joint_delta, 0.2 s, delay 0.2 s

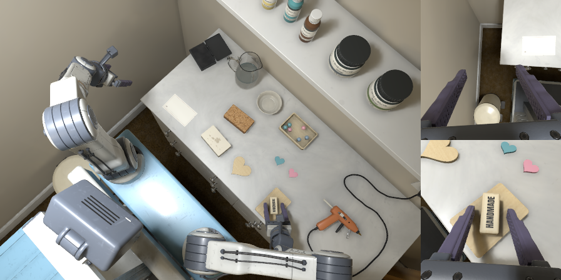R joints 51 62 137 104 44 -27, 555 -260 32, 49 48 -73, 70 -71 0, 52. L joints 65 -4 144 36 28 93, 467 423 277, 37 13 -92, 15 -99 -8, 80. Torso joints 812. Camera 355 -146 1414, 15 17 -97, 71 -70 -1

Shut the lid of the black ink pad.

R520436530447488547500
